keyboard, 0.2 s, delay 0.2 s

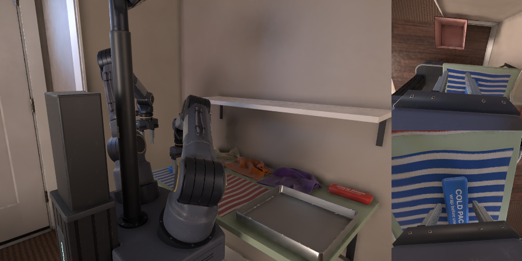R -72 458 1166, 0 100 0, -76 0 -66, 76. L -251 339 1242, 0 100 0, 76 0 65, 41. Base. Camera 489, 0 22 98, 100 1 0

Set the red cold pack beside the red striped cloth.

R> d7 r16 s4 x4
